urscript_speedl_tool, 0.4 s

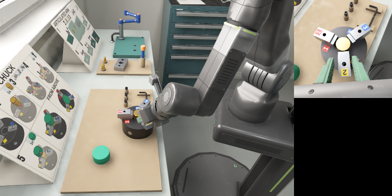R 14 494 494, -34 79 50, 84 2 55, 37. Base. Camera 602, 2 64 77, 100 -4 0

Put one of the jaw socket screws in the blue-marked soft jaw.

speedl(in_tool([0.139, 0.022, 0.039, -0.25, -0.42, -0.01]), a=5)
rq_move(170)
set_base([0.000, 0.000, 0.000])
